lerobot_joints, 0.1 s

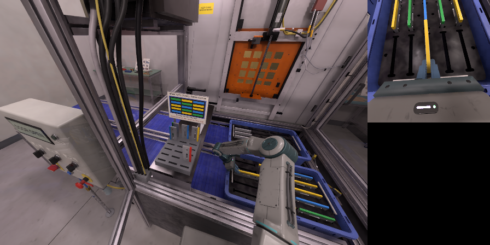R joints 17 69 42 93 -84 84 -23, 587 -48 854, -4 -69 -72, -100 6 0, 9. Torso joints 588. Base. Head 16 35. Camera 8 174 1616, 78 23 -58, 28 -96 0
{"j1.pos": 17.2, "j2.pos": 68.5, "j3.pos": 41.8, "j4.pos": 92.6, "j5.pos": -83.9, "j6.pos": 84.1, "j7.pos": -22.9, "grip.pos": 8, "t1.pos": 587.6, "forward.pos": 0.0, "left.pos": 0.0, "turn_left.pos": 0.0, "pan.pos": 16.1, "tilt.pos": 35.5}

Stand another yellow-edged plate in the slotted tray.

{"j1.pos": 17.1, "j2.pos": 69.0, "j3.pos": 41.7, "j4.pos": 92.4, "j5.pos": -84.2, "j6.pos": 83.4, "j7.pos": -22.5, "grip.pos": 0, "t1.pos": 587.7, "forward.pos": -0.1, "left.pos": -0.1, "turn_left.pos": 0.0, "pan.pos": 16.0, "tilt.pos": 35.5}
